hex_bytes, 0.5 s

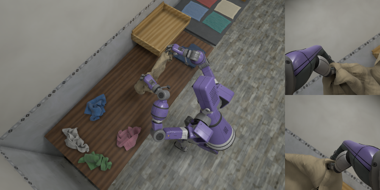R 222 1112 882, -62 71 33, -63 -71 33, 1, tips 17 38 124, 22 55 127, 4 55 125, -13 48 122. L 32 1112 637, -48 71 52, 47 71 -52, 0, tips 17 -39 124, 21 -56 127, 5 -53 126, -13 -47 122. Base. Camera 1583, 2 91 41, 100 -2 0

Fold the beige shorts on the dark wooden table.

800800800800800800FFF800800800800800800800800800800800800800800800800800800FFF800800800800800800800800800800800800800800800
